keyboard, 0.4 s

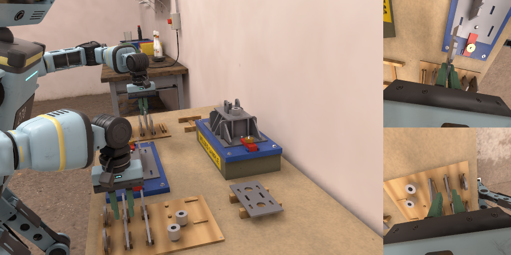R -194 442 676, 0 100 0, -97 0 -23, 23. L -227 386 1326, 0 100 1, -97 1 -23, 6. Base. Camera 536, -2 33 94, 100 7 0

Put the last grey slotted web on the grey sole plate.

L> a26 r16 s107 x6
